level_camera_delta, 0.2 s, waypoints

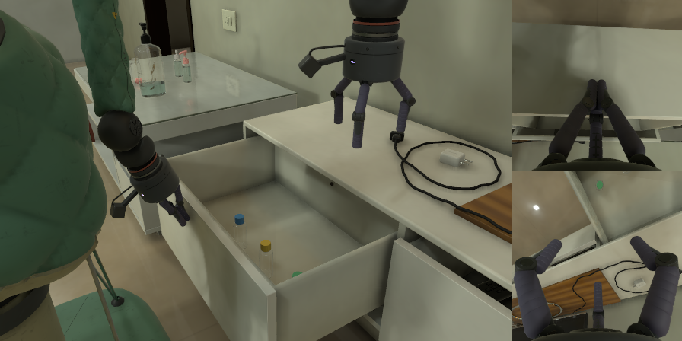R 165 250 602, 0 100 0, -58 0 81, 102. L -172 493 737, 33 93 19, -83 19 52, 2. Camera 631, -1 46 89, 100 3 0

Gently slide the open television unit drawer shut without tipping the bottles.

R500500500 L503501502500500500498
